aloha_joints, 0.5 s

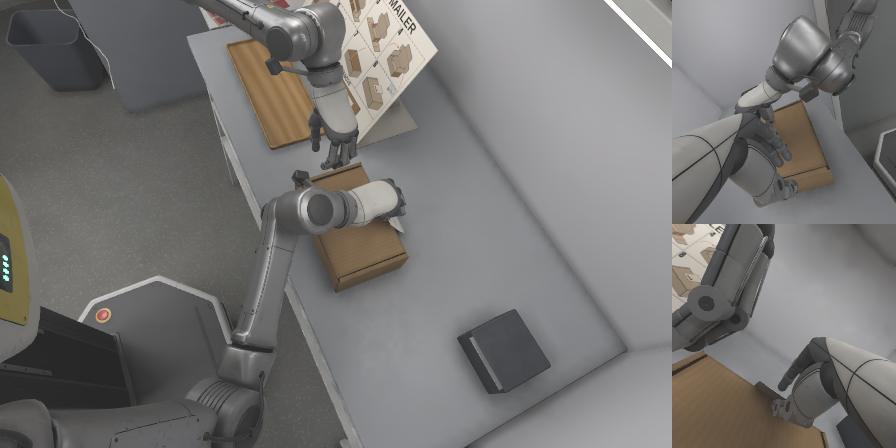R joints 25 12 -45 95 -25 -68 62, 675 -46 899, 41 -2 -91, 91 -4 41, 6, tips 16 34 134, 17 65 136, 7 47 80, -11 43 72. L joints 54 47 -57 103 89 -62 -19, 595 96 942, -15 1 -99, -19 98 3, 27, tips 15 -29 134, 25 -72 136, 6 -72 135, -11 -73 131. Torso joints 797. Base. Camera 362 -311 1622, 26 34 -90, 90 -42 10
[0.944, 0.815, -0.996, 1.802, 1.545, -1.080, -0.332, 0.26, 0.015, -0.029, 0.134, 0.025, -0.072, 0.136, 0.006, -0.072, 0.135, -0.011, -0.073, 0.131, 0.438, 0.210, -0.794, 1.662, -0.440, -1.194, 1.077, 0.06, 0.016, 0.034, 0.134, 0.017, 0.065, 0.136, 0.007, 0.047, 0.080, -0.011, 0.043, 0.072, 0.797, 0.000, 0.000, 0.000]

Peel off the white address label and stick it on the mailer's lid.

[0.944, 0.814, -0.996, 1.799, 1.547, -1.081, -0.334, 0.26, 0.015, -0.029, 0.134, 0.025, -0.072, 0.136, 0.006, -0.072, 0.135, -0.011, -0.073, 0.131, 0.450, 0.208, -0.788, 1.627, -0.436, -1.171, 1.084, 0.00, 0.017, 0.042, 0.135, 0.018, 0.056, 0.135, 0.007, 0.047, 0.080, -0.011, 0.043, 0.071, 0.797, 0.000, 0.000, 0.000]
